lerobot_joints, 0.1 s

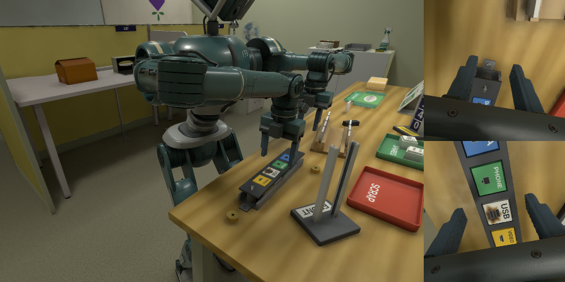R joints 99 12 -99 110 -84 81 -10, 342 20 915, 0 0 -100, 96 27 0, 75. L joints 84 67 -76 142 95 -97 1, 283 224 946, 0 0 -100, 96 27 0, 42. Torso joints 351. Base. Camera 740 -466 1266, -75 49 -45, 55 84 0
{"right_j1.pos": 98.7, "right_j2.pos": 12.4, "right_j3.pos": -98.8, "right_j4.pos": 109.8, "right_j5.pos": -84.2, "right_j6.pos": 80.9, "right_j7.pos": -9.7, "right_grip.pos": 68, "left_j1.pos": 84.0, "left_j2.pos": 67.2, "left_j3.pos": -76.1, "left_j4.pos": 142.3, "left_j5.pos": 95.3, "left_j6.pos": -96.9, "left_j7.pos": 1.0, "left_grip.pos": 38, "t1.pos": 350.6, "forward.pos": 0.0, "left.pos": 0.0, "turn_left.pos": 0.0}

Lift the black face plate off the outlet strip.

{"right_j1.pos": 98.1, "right_j2.pos": 12.2, "right_j3.pos": -99.4, "right_j4.pos": 109.8, "right_j5.pos": -85.1, "right_j6.pos": 80.4, "right_j7.pos": -9.4, "right_grip.pos": 68, "left_j1.pos": 84.0, "left_j2.pos": 67.1, "left_j3.pos": -76.1, "left_j4.pos": 142.3, "left_j5.pos": 95.3, "left_j6.pos": -96.9, "left_j7.pos": 1.1, "left_grip.pos": 38, "t1.pos": 350.6, "forward.pos": 0.0, "left.pos": 0.0, "turn_left.pos": 0.0}
